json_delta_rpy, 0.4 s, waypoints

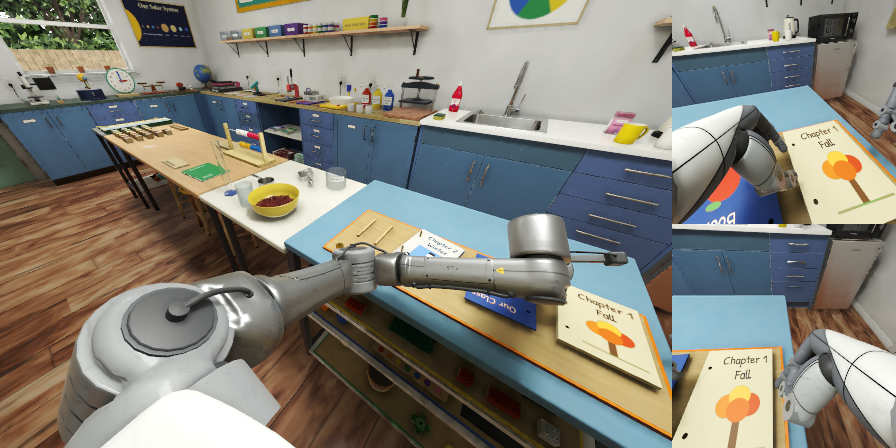R 682 -316 69, -1 50 -87, 91 -35 -22, 0, tips 22 48 87, 19 50 134, 6 47 81, -11 36 72. L 680 -143 68, 2 -50 -87, -100 -5 0, 18, tips 15 -26 134, 16 -75 135, 7 -47 80, -10 -35 73. Base. Camera 124 52 488, 63 50 -59, 62 -78 0

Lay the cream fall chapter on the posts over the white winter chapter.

{"right": {"position": {"x": -1.9, "y": -0.4, "z": -26.2}, "rotation": {"roll": 0.0, "pitch": -0.1, "yaw": -0.5}, "thumb": {"thumb_x": 0.4, "thumb_y": 1.0, "thumb_z": 0.5}, "index": {"index_x": 0.0, "index_y": 1.9, "index_z": 0.4}, "middle": {"middle_x": 0.0, "middle_y": 0.0, "middle_z": 0.1}, "ring": {"ring_x": 0.0, "ring_y": -0.1, "ring_z": 0.0}}, "left": {"position": {"x": 0.2, "y": 0.6, "z": -26.2}, "rotation": {"roll": 0.3, "pitch": 0.2, "yaw": -0.5}, "thumb": {"thumb_x": -1.0, "thumb_y": 0.1, "thumb_z": -0.3}, "index": {"index_x": -0.3, "index_y": 0.7, "index_z": 0.2}, "middle": {"middle_x": -0.2, "middle_y": 0.0, "middle_z": -0.1}, "ring": {"ring_x": 0.0, "ring_y": 0.1, "ring_z": 0.0}}, "base": {"forward": -0.4, "left": -0.4, "turn_left": 0.0}}
